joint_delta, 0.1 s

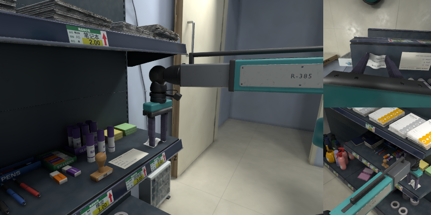R joints 39 88 142 0 -87 12, 565 -416 13, 0 0 -100, 78 63 0, 61. Torso joints 363. Camera 707 312 331, -20 -95 -23, -98 21 1

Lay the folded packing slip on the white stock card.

R501498501502500499490
